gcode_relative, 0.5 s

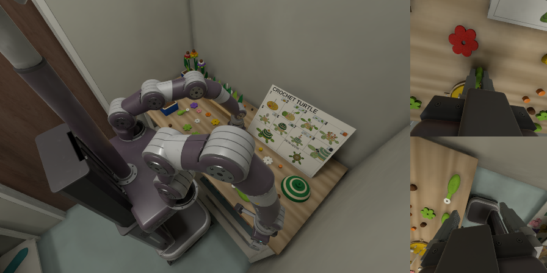R 200 -453 120, 0 -1 -100, -88 -47 0, 94. L 506 -54 23, 1 -1 -100, 0 -100 1, 17. Base. Camera -6 -453 876, 37 49 -79, 76 -64 -4

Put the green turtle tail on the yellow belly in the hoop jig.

T2 G91 G1 X0.1 Y-0.1 Z-5.0 A0.0 B0.0 C0.0 S0.0
